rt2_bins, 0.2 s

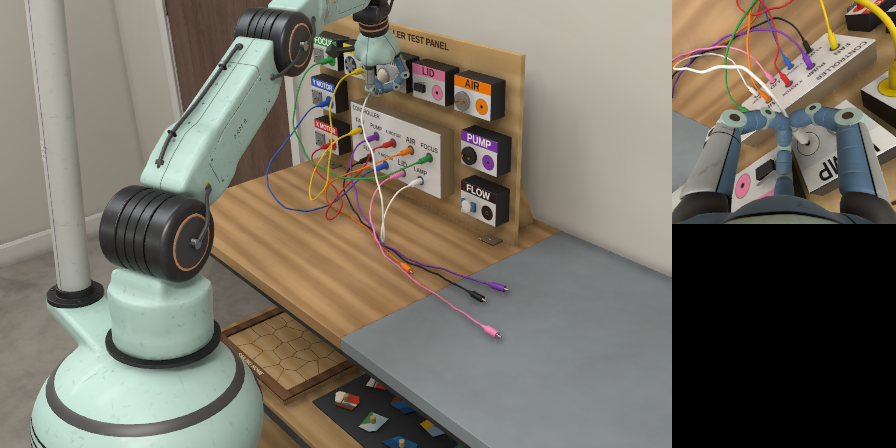R 657 305 283, 22 17 -96, 90 35 27, 0, tips 0 0 131, 10 9 132, -8 5 131. Base. Camera -422 -962 828, 53 72 -45, 78 -62 -7

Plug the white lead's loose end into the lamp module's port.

0 131 128 127 128 128 128 250 128 128 128 128 128 128 128 128 128 128 128 128
